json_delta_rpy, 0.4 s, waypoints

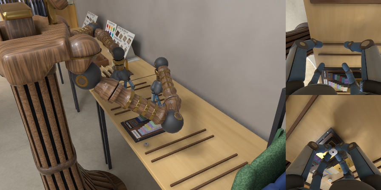R 571 -95 85, -1 0 -100, 0 -100 0, 23, tips 0 -22 177, 21 0 178, 0 21 177, -22 0 177. L 409 143 116, 0 0 -100, 73 68 0, 100, tips 0 60 179, 60 0 179, 0 -60 179, -60 0 179. Base. Camera -183 -1224 928, 42 76 -49, 86 -50 -4

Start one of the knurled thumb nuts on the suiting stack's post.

{"right": {"position": {"x": 0.0, "y": 0.5, "z": 0.6}, "rotation": {"roll": 0.0, "pitch": 0.0, "yaw": 2.4}, "grip": 0.13, "thumb": {"thumb_x": 0.0, "thumb_y": -2.2, "thumb_z": 0.0}, "index": {"index_x": 1.0, "index_y": 0.0, "index_z": 0.0}, "middle": {"middle_x": 0.0, "middle_y": 1.1, "middle_z": 0.0}, "ring": {"ring_x": -1.1, "ring_y": 0.0, "ring_z": 0.0}}, "left": {"position": {"x": -0.1, "y": -0.1, "z": 0.0}, "thumb": {"thumb_x": 0.0, "thumb_y": 0.2, "thumb_z": 0.0}, "index": {"index_x": 0.2, "index_y": 0.1, "index_z": 0.3}, "middle": {"middle_x": -0.2, "middle_y": -0.1, "middle_z": 0.2}, "ring": {"ring_x": 0.0, "ring_y": -0.6, "ring_z": 0.2}}}
